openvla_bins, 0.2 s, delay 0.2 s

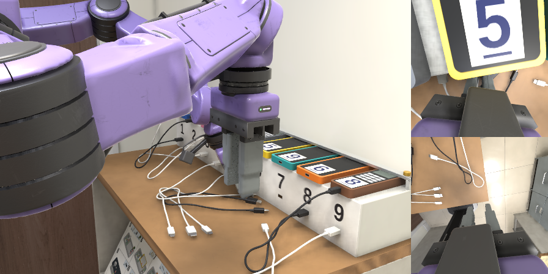R 49 58 575, 0 96 28, 46 24 -85, 27. L 86 117 935, 39 87 31, 14 27 -95, 15. Base. Camera 387, 0 -96 -27

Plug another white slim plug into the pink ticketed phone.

128 128 128 128 128 128 73 128 128 128 128 128 128 0 128 128 128
